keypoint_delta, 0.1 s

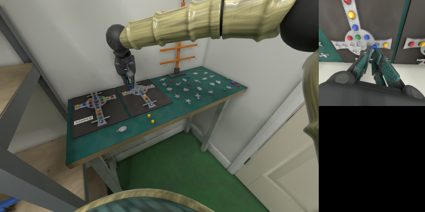R -151 309 555, -4 94 33, -99 0 -14, 11. Camera 369, 0 64 77, 100 0 0

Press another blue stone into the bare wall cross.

R493506504490500499513500504
